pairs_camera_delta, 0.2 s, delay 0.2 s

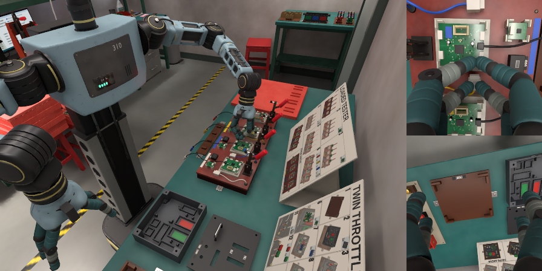R -253 196 488, 5 77 64, 59 -54 60, 112, tips 19 -66 131, 19 66 131, -19 66 131, -19 -66 131. L 157 -2 983, -8 91 40, -90 -24 37, 0, tips 19 8 130, 19 -5 131, -19 -8 131, -19 9 131. Base. Camera 707, -5 -77 -64

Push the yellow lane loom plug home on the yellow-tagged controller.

R: position x=+0 y=+0 z=+0 | L: position x=+6 y=+3 z=+2 rotation rx=-4.1 ry=-14.2 rz=-9.9 grip=+1 thumb thumb_x=+0 thumb_y=-2 thumb_z=-1 index index_x=+0 index_y=+4 index_z=-2 middle middle_x=+0 middle_y=+5 middle_z=-2 ring ring_x=+0 ring_y=-5 ring_z=-2 | base forward=+0 left=+0 turn_left=+0.0
